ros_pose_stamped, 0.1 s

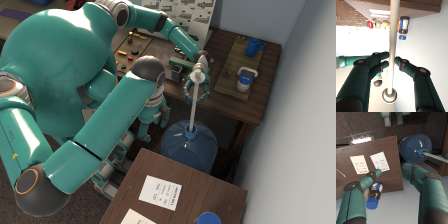R 402 -71 342, 0 0 -100, 5 100 0, 46, tips 0 -32 146, 12 31 146, -12 31 146. L 433 163 232, 30 -95 3, 95 30 0, 8, tips 0 13 145, 12 -13 146, -12 -13 146. Base. Camera 620 -383 963, -28 51 -82, 88 48 0
right_pose: {position: {x: 0.4016, y: -0.0714, z: 0.3416}, orientation: {x: -0.027, y: -1.000, z: -0.002, w: 0.001}}
right_gripper: {position: 0.0459}
right_thumb: {thumb_x: 0.0000, thumb_y: -0.0322, thumb_z: 0.1457}
right_index: {index_x: 0.0115, index_y: 0.0308, index_z: 0.1463}
right_middle: {middle_x: -0.0115, middle_y: 0.0308, middle_z: 0.1463}
left_pose: {position: {x: 0.4333, y: 0.1633, z: 0.2318}, orientation: {x: 0.414, y: 0.562, z: -0.423, w: 0.578}}
left_gripper: {position: 0.0084}
left_thumb: {thumb_x: 0.0000, thumb_y: 0.0126, thumb_z: 0.1450}
left_index: {index_x: 0.0115, index_y: -0.0129, index_z: 0.1460}
left_middle: {middle_x: -0.0115, middle_y: -0.0130, middle_z: 0.1461}
base: {forward: 0.0000, left: 0.0000, turn_left: 0.000}

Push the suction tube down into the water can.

right_pose: {position: {x: 0.4110, y: -0.0169, z: 0.3512}, orientation: {x: -0.001, y: -1.000, z: -0.002, w: 0.001}}
right_thumb: {thumb_x: 0.0000, thumb_y: -0.0318, thumb_z: 0.1450}
right_index: {index_x: 0.0115, index_y: 0.0311, index_z: 0.1463}
right_middle: {middle_x: -0.0115, middle_y: 0.0311, middle_z: 0.1463}
left_pose: {position: {x: 0.4328, y: 0.1635, z: 0.1888}, orientation: {x: 0.392, y: 0.579, z: -0.399, w: 0.593}}
left_gripper: {position: 0.0000}
left_thumb: {thumb_x: 0.0000, thumb_y: 0.0000, thumb_z: 0.1395}
left_index: {index_x: 0.0115, index_y: -0.0032, index_z: 0.1424}
left_middle: {middle_x: -0.0115, middle_y: -0.0032, middle_z: 0.1424}
base: {forward: -0.0001, left: -0.0002, turn_left: 0.000}
